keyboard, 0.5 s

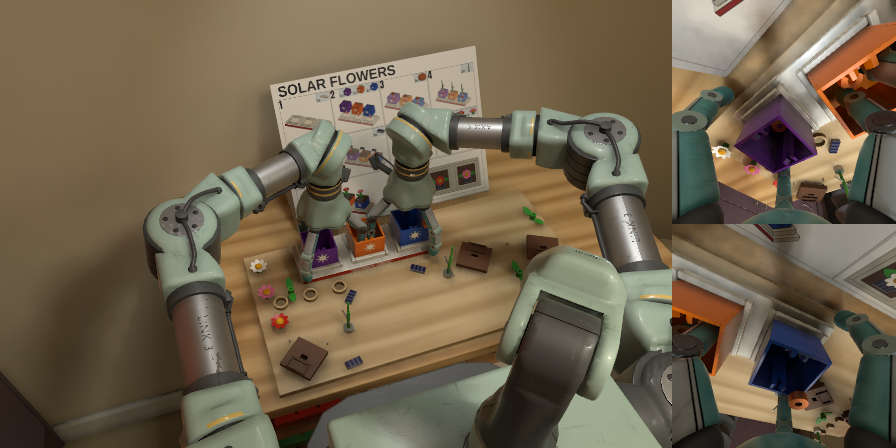R 111 805 746, 0 100 0, 98 0 20, 122, tips 0 -69 147, 60 34 147, -60 35 147. L -47 801 697, -5 100 -1, 99 5 10, 123, tips 0 70 146, 60 -34 147, -60 -34 147. Base. Camera 847, -2 73 69, 100 3 0

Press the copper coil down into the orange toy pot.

R> d2 f1 w3 z4 L> a1 f1 s3 z3 thumb 0 1 1
